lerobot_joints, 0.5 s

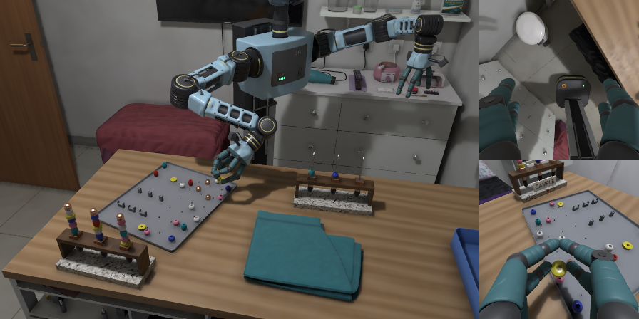R joints 72 84 -91 120 -143 115 39, 353 -536 958, -9 -84 -54, -100 10 2, 0, tips 19 -6 130, 19 7 130, -19 18 131, -19 -18 131. L joints 113 27 -95 63 -74 104 -54, 562 184 1139, 0 0 -100, 0 -100 0, 112, tips 19 66 131, 19 -66 131, -19 -66 131, -19 66 131. Torso joints 695. Base. Camera 1225 -1138 1657, -67 53 -52, 62 78 0
{"right_j1.pos": 71.6, "right_j2.pos": 84.3, "right_j3.pos": -90.8, "right_j4.pos": 120.2, "right_j5.pos": -143.5, "right_j6.pos": 114.6, "right_j7.pos": 38.6, "right_grip.pos": 0, "right_thumb_x.pos": 18.6, "right_thumb_y.pos": -6.5, "right_thumb_z.pos": 130.1, "right_index_x.pos": 18.6, "right_index_y.pos": 7.1, "right_index_z.pos": 130.1, "right_middle_x.pos": -18.6, "right_middle_y.pos": 17.8, "right_middle_z.pos": 131.2, "right_ring_x.pos": -18.6, "right_ring_y.pos": -18.1, "right_ring_z.pos": 130.6, "left_j1.pos": 112.9, "left_j2.pos": 27.4, "left_j3.pos": -95.1, "left_j4.pos": 62.8, "left_j5.pos": -74.4, "left_j6.pos": 104.1, "left_j7.pos": -53.5, "left_grip.pos": 100, "left_thumb_x.pos": 18.6, "left_thumb_y.pos": 66.1, "left_thumb_z.pos": 131.0, "left_index_x.pos": 18.6, "left_index_y.pos": -66.1, "left_index_z.pos": 131.0, "left_middle_x.pos": -18.6, "left_middle_y.pos": -66.1, "left_middle_z.pos": 131.0, "left_ring_x.pos": -18.6, "left_ring_y.pos": 66.1, "left_ring_z.pos": 131.0, "t1.pos": 694.6, "forward.pos": 0.0, "left.pos": 0.0, "turn_left.pos": 0.0}

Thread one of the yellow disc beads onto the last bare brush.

{"right_j1.pos": 101.1, "right_j2.pos": 65.7, "right_j3.pos": -109.4, "right_j4.pos": 118.7, "right_j5.pos": -132.4, "right_j6.pos": 115.7, "right_j7.pos": 35.8, "right_grip.pos": 0, "right_thumb_x.pos": 18.6, "right_thumb_y.pos": -5.2, "right_thumb_z.pos": 129.5, "right_index_x.pos": 18.6, "right_index_y.pos": 4.2, "right_index_z.pos": 129.1, "right_middle_x.pos": -18.6, "right_middle_y.pos": 12.1, "right_middle_z.pos": 129.8, "right_ring_x.pos": -18.6, "right_ring_y.pos": -13.4, "right_ring_z.pos": 129.4, "left_j1.pos": 113.5, "left_j2.pos": 27.4, "left_j3.pos": -96.4, "left_j4.pos": 62.9, "left_j5.pos": -73.4, "left_j6.pos": 103.5, "left_j7.pos": -53.7, "left_grip.pos": 100, "left_thumb_x.pos": 18.6, "left_thumb_y.pos": 66.1, "left_thumb_z.pos": 131.0, "left_index_x.pos": 18.6, "left_index_y.pos": -66.1, "left_index_z.pos": 131.0, "left_middle_x.pos": -18.6, "left_middle_y.pos": -66.1, "left_middle_z.pos": 131.0, "left_ring_x.pos": -18.6, "left_ring_y.pos": 66.1, "left_ring_z.pos": 131.0, "t1.pos": 694.9, "forward.pos": 0.1, "left.pos": 0.0, "turn_left.pos": 0.0}
